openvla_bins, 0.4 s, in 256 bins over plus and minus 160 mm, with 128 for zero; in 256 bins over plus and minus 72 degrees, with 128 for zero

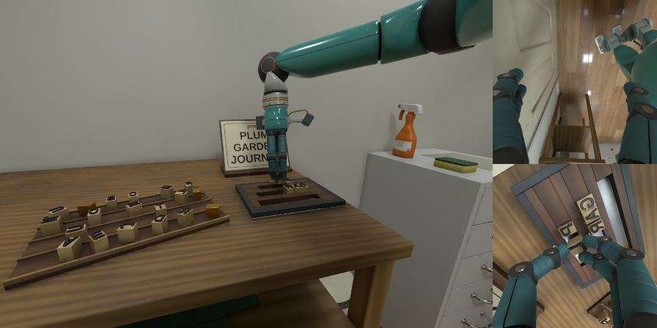R 75 19 495, 5 100 8, -17 9 -98, 14, tips 0 -16 145, 12 18 147, -12 12 146. L -301 3 -284, -1 96 27, 96 -7 26, 126, tips 0 75 145, 12 -74 147, -12 -74 147. Base. Head -46 16. Camera 201, 0 -96 -27

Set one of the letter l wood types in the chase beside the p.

128 133 132 128 130 128 0 128 128 128 128 128 128 128 128 128 128 128 128 128 128 128 255 128 128 128 128 128 128 128 128 128 128 128 128 128 128
